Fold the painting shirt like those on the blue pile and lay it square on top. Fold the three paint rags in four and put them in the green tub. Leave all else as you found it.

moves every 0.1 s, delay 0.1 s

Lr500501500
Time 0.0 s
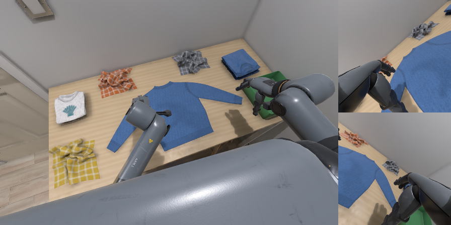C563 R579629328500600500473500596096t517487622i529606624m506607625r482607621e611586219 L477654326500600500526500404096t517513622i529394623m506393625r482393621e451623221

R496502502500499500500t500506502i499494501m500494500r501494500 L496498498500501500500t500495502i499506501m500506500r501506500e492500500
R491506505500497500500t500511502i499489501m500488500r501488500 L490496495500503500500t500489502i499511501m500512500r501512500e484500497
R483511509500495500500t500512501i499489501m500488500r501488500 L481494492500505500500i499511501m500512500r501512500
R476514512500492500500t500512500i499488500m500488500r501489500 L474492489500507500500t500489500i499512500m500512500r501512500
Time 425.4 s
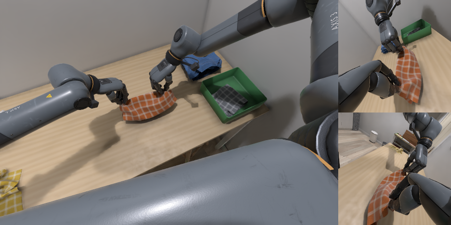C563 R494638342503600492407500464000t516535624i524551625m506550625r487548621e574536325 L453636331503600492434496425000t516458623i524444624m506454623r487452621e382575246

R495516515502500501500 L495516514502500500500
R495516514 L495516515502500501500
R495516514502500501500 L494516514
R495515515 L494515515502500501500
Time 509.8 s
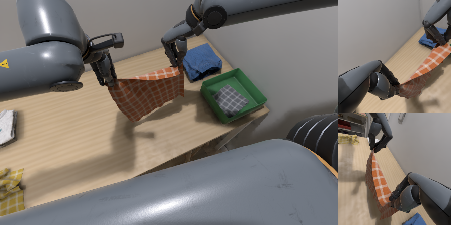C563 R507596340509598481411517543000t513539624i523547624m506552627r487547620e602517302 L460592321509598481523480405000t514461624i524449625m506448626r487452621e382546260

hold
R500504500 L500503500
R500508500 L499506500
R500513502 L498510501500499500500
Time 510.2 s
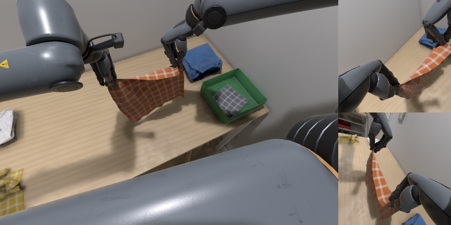C563 R507598340509598481411517543000t513539624i523547624m506552627r487547620e601518302 L460593322509598482523480405000t514461624i524449625m506448626r487452621e382547260

R500516503 L498513501
R499518504 L497515503499499500500
R498517506 L496515505499499501500
R497516510 L494514509500499501500
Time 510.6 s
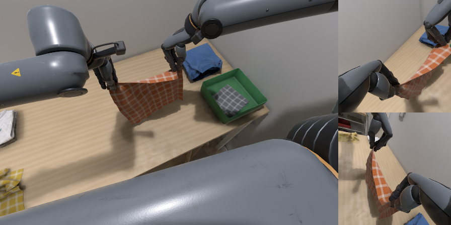C563 R507603341509598481411517543000t512539624i523547624m506552627r487547620e600519304 L459597322509598481524479405000t514461624i524449625m506448626r487452621e382549260

R495514514 L492513513
R493512518 L491512516
R493510520e485502513 L490512518
R493511519 L490512518
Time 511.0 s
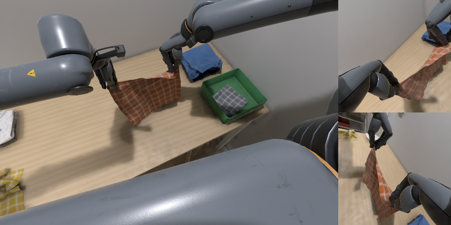C563 R504610348509598481411516543000t512539624i523547624m506552627r487547620e594522311 L456604328509598481525479405000t514461624i524449625m506448626r487452621e383552261

R493512518501500500500 L491512517
R494513516 L492512516501500500500
R494513516501500500500 L492513516
R494513516 L492514515e502503503
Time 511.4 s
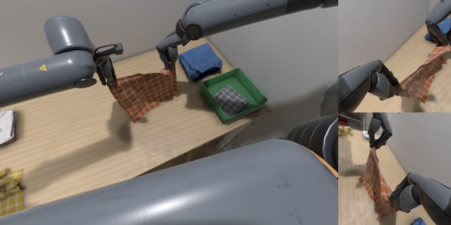C563 R501615355509598481411516543000t512539624i523547624m506552627r487547620e590524315 L453608335509598481525479405000t514461624i524449625m506448626r487452621e383554262

R493513516 L492514515501500500500
R493514516502500500500 L492514515
R494515515 L492514515501500501500
R495515515 L493514514
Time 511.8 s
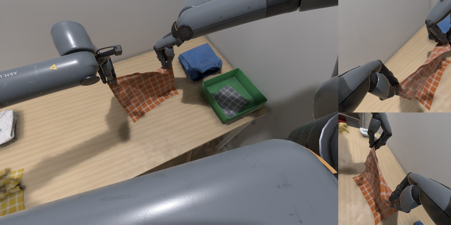C563 R498621361508598482411516543000t512539624i523547624m506552627r487547620e584528319 L449615342509598482525480405000t514461624i524449625m506448626r487452621e385557263

R495515515501500501500 L493515514
R495515514 L493516514501500500500
R495516514501500500500e488509506 L493516513
R495516513e487509506 L493516512501500500500
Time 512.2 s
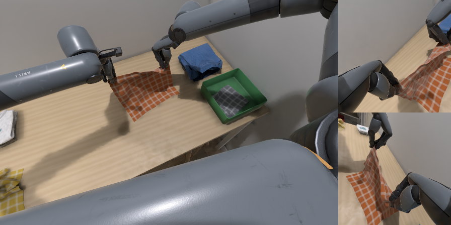C563 R495628368507598483411514544000t512539624i523547624m506552627r487547620e577534324 L446622349508598483525481405000t514461624i524449625m506448626r487452621e387561266

R495515512501500500500e487510506 L493515512
R496513511e489510505 L494513510501500501500
R497512510501500500500e491510504 L495512508
R498509507e495508502 L496509507501500500500
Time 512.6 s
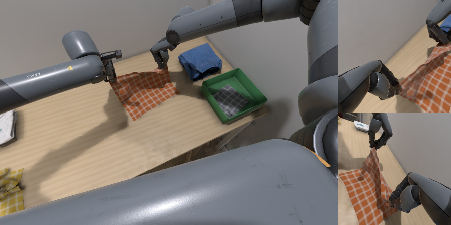C563 R492634373507598483411514544000t512539624i523547624m506552627r487547620e572538326 L444628353507598483525482405000t514461624i524449625m506448626r487452621e389563268

R500507505501500500500 L497506505
L498503502
hold
hold
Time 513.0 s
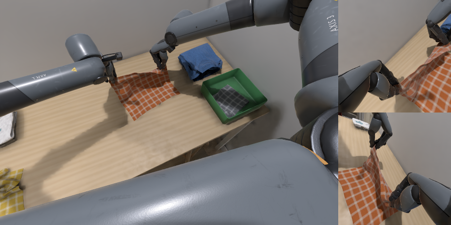C563 R492637375507598484411514544000t512539624i523547624m506552627r487547620e571540326 L443631355508598484525483405000t514461624i524449625m506448626r487452621e389564268

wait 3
R500502501 L500502498500499500500
R500504501501500500500 L502505497501498501500
R500507501502499499500 L503508495501497501500
R500509501502498499500 L504510494502497500500
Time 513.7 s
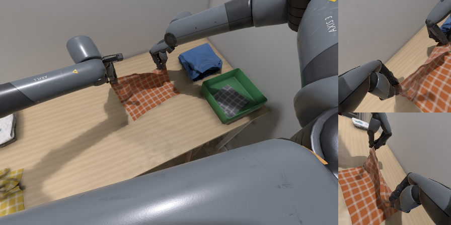C563 R491638375507599484411513544000t512539624i523547624m506552627r487547620e571541327 L443632355507599485526483405000t514461624i524449625m506448626r487452621e389565268

R499511501503498500500 L505512493502496500500
R499511500503498500500 L506513492502496501500
R501511498502498500500 L507513491502496501500e502507499
R502510498502498501500 L507512490502496501500
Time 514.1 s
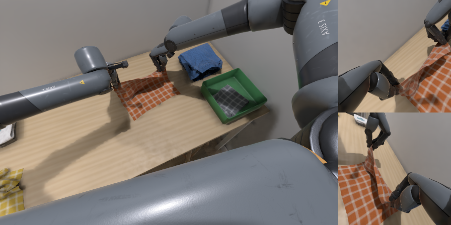C563 R491642375508599488410512542000t512539624i523547624m506552627r487547620e570543327 L446637352508599488532486406000t514461624i524449625m506448626r487452621e390569267

R504509496503498502500 L508512489502496502500
R505509494503499502500 L508512488502496502500
R505508493503499502500 L508511488503497502500
R505508493502498502500 L508511488503497502500
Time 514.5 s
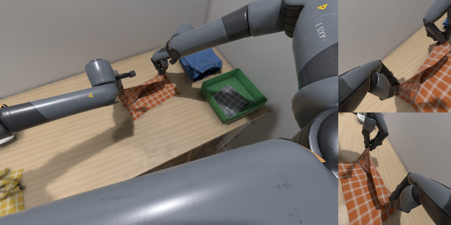C563 R492647374506600492409508540000t512539624i523547624m506552627r487547620e572544327 L449643347506600492538491408000t514461624i524449625m506448626r487452621e391574266

R505509493502498502500 L508512488502497502500
R505509493502499501500e503499499 L508513489502497502500
R505509493502499501500 L508513489502497502500
R505508493503498502500 L508512489502498502500
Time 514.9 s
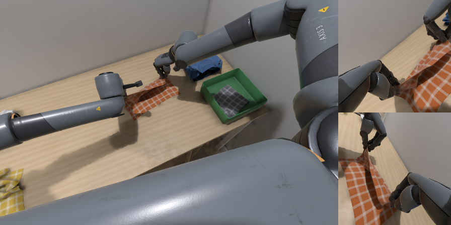C563 R494651371504600496408505538000t512539624i523547624m506552627r487547620e573545326 L452648343503600496543495410000t514461624i524449625m506448626r487452621e393579265

R505508492503498502500 L507512489502498502500
R504507493502498502500 L506510491502498502500e504506500
R504506496 L505509493502498501500
R502504497501499501500 L503506495
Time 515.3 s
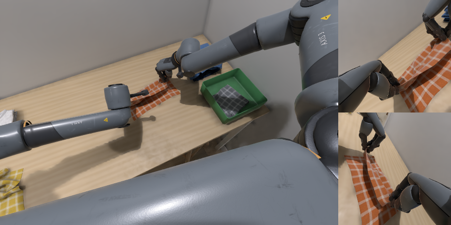C563 R496654368501600499407501536000t512539624i523547624m506552627r487547620e578549324 L455653339500600499545499411000t514461624i524449625m506448626r487452621e395582265

R501502498
L501501499500500501500
R500500500
hold
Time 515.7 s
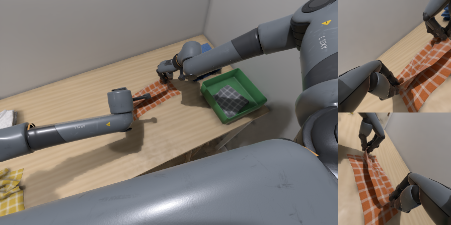C563 R497655368500600500407500536000t512539624i523547624m506552627r487547620e580551324 L456654338500600500546500411000t514461624i524449625m506448626r487452621e395583265

L499499500
hold
hold
R499500499
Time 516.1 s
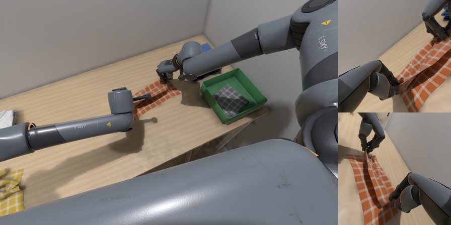C563 R496655368500600500407500536000t512539624i523547624m506552627r487547620e579551324 L456654338499600500546500411000t514461624i524449625m506448626r487452621e395583265

hold
hold
hold
hold
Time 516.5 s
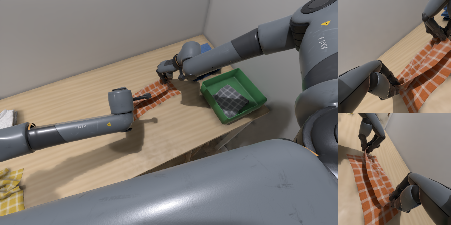C563 R496655368500600500407500536000t512539624i523547624m506552627r487547620e580551324 L456654338499600500546500411000t514461624i524449625m506448626r487452621e395583265

hold
R502501499 L503502498501500500500
R504503499501499501500 L505504497501499500500
R505504498502499501500 L507505495502499501500
R506505497502499501500 L508506494502499501500
R507506496502499501500 L509507494502498501500
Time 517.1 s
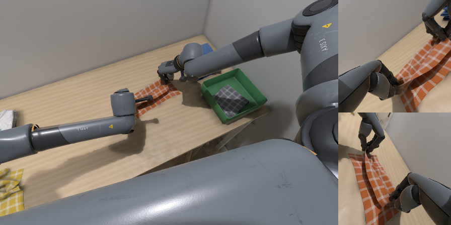C563 R498656367499600502406499535000t512539624i523547624m506552627r487547620e583554322 L458656336499600502547502412000t514461624i524449625m506448626r487452621e397585265

R506506496502499502500 L509507493502498501500
R506507496502499502500 L509507493502499501500
R506507496502499501500 L508507493502499501500
R506506497502499501500 L508506493502499502500
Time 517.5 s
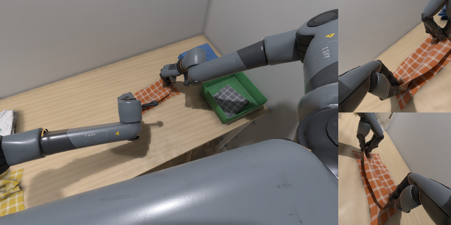C563 R500658366497600504406496534000t512539624i523547624m506552627r487547620e586557320 L461658334498600505549505413000t514461624i524449625m506448626r487452621e399588265

R506506497501499501500 L508506493
R505506497501499501500 L507505494501499501500e505503502
R503505498501499501500 L505504495
R502503499
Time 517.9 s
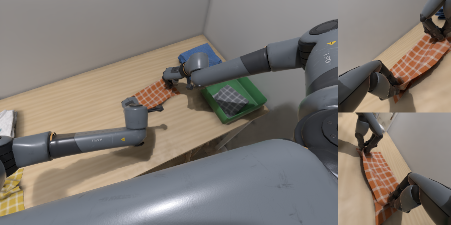C563 R502661365495600507406493532000t512539624i523547624m506552627r487547620e589562318 L465661331495600507550508414000t514461624i524449625m506448626r487452621e402591265

hold
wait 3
L499500500
hold
hold
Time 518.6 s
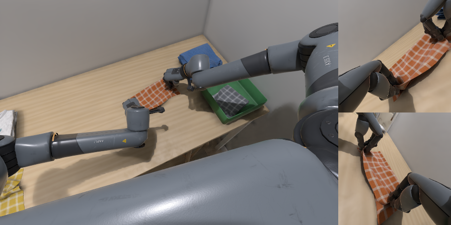C563 R502662365495600507406493532000t512539624i523547624m506552627r487547620e589562317 L465662331495600507550508414000t514461624i524449625m506448626r487452621e402591265

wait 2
Rt507526489i499489495m500490494r500503501 Lt506475489i499515493m500508495r500498500
Rt505509496i500503500m500502497r499508501 Lt504492496i500501499m500496499r499493500
R499501500t504488500i502520501m500513498r498525503 L499500500t503512500i502484500m500487499r498482501
Rt504480501i502524501m500517500r498519500 L499501500t502519500i502479500m500484499r498480501
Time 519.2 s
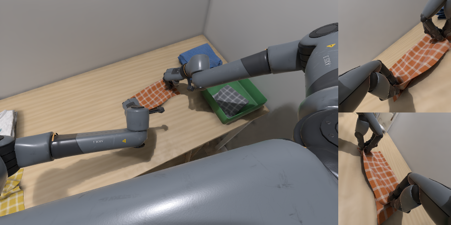C563 R502662365495600507406493532000t514539623i524552625m506556625r487556622e589562318 L465662331495600507550508414000t515461623i524446625m506444625r487445621e402591265

R499501500t504478500i502523499m500515499r499512499 Lt502522500i502479499m500487499r499485500
Rt501488500i501512500m500511500r499507498 L500500501t500512500i501488499m500489499r499492499
Rt500497500i500504500m500505499 L500500501501500500500t500504500i500496500m500494500r499494499
R500500500 Lt500499500
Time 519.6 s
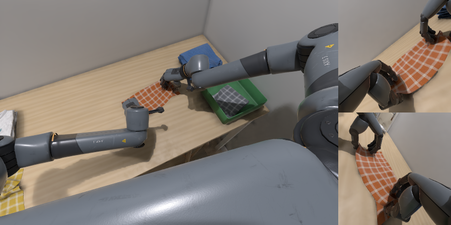C563 R502662365495600507406493532037t517519623i526574624m506572625r485571621e589562318 L465662331495600507550508414036t517481623i526426624m506429624r485430621e402591265

Rt500501500i500499500
L499500500t500499500i500501500
hold
hold
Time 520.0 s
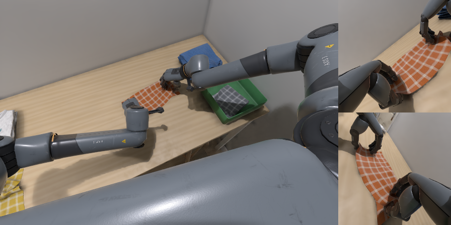C563 R502662365495600507406493532036t517520624i526573625m506573624r485573621e589562318 L464662331495600508550509414036t517480623i526427625m506427624r485426621e402591265

hold
R500496500 L500495500499501500500
R500491500500501499500 L500490500
R499486500499502499500 L500486501499502500500
R499483500499503499500 L499484502498504500500
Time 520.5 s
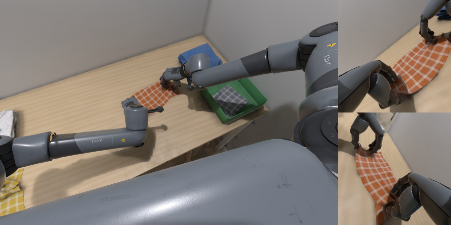C563 R502660365496600507406494533036t517520624i526573625m506573624r485573621e590560318 L464659331495600507549508413036t517479623i526427625m506427624r485426621e401590265

R500483500499505499500 L498484503498506500500
R500485500498506499500 L499485503498507499500e490486503
R499486499498507499500 L498486504498507499500
R499486498498507500500 L498487505498507499500
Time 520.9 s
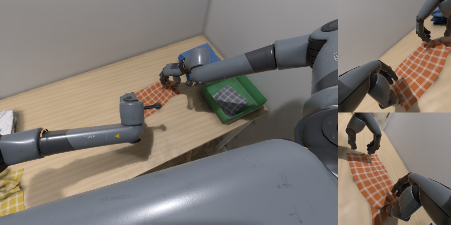C563 R502652365498600505408496540036t517520624i526573625m506573624r485573621e592557317 L464652332497600504541505409036t517479623i526427625m506427624r485426621e397584266

R499488496498507500500 L498487506498508499500
R499488496498506499500 L497488506498508499500
R499490495498506499500 L497489507498507499500
R499491496499506499500 L497491508498507499500
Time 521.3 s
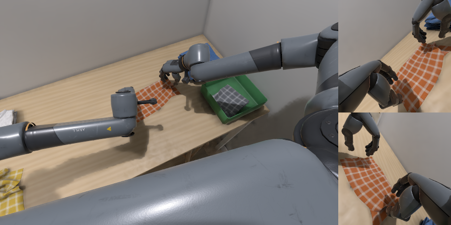C563 R502648363499600502412498548036t517520624i526573625m506573624r485573621e594557315 L463648334498600502532502405036t517479623i526427625m506427624r485426621e394580266

R500495496499505499500 L498494507499506499500
R500496497499504499500 L498496505499504499500
hold
R500499500 L499499501500501500500
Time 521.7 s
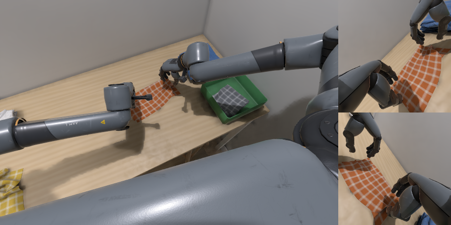C563 R502645362501600501417500555036t517520624i526573625m506573624r485573621e596557314 L462645337500600500523500403036t517479623i526427625m506427624r485426621e392577266

hold
hold
R500500499500502500500t500498500i500502500m500502500r500502500 L500500501500501500500t500501500i500499500m500499500r500499500
R500500497500503501500 L500500502500503500500
